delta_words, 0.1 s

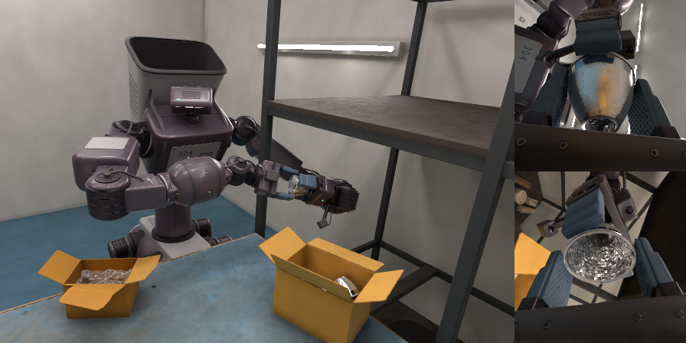R 121 365 971, 95 26 16, 13 -81 58, 67. L 143 370 979, -95 -27 -17, 32 -74 -59, 64. Camera 633, 2 32 95, 100 -5 0

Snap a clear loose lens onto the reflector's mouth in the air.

R right 7 down 2 away 1 tipaway 0 close 9 L left 10 up 3 near 1 cw 1 close 6
